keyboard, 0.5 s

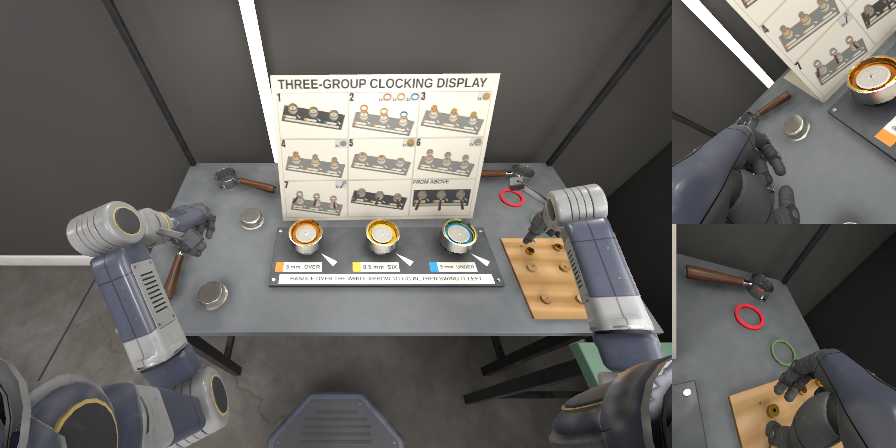R 486 579 402, 0 100 -1, 75 1 66, 29, tips 15 25 124, 24 69 125, 6 69 125, -10 40 66, -22 39 60. L -293 538 349, 0 100 1, -19 1 -98, 4, tips 18 -33 106, 18 -61 108, 7 -43 74, -10 -40 66, -21 -39 60. Base. Head 0 53. Camera 659, 0 80 60, 100 0 0

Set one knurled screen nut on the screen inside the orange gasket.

R> d33 f21 s2 e1
